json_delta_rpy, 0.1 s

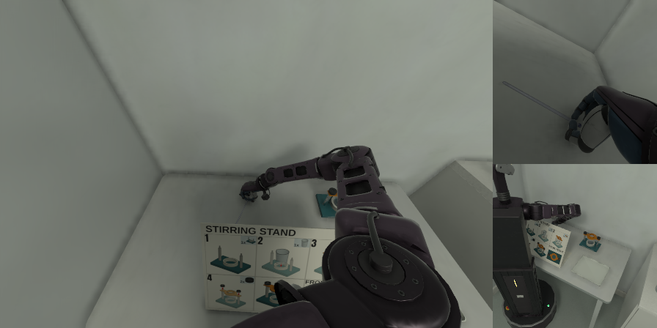R 461 -245 16, -11 15 -98, 82 57 0, 0, tips 15 31 91, 16 44 91, 5 38 54, -8 35 48, -18 35 44. Base. Head -30 46. Camera 121 -44 662, 60 -35 -72, -50 -87 0

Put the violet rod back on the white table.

{"arm": {"position": {"x": -0.2, "y": -0.3, "z": -4.0}}}
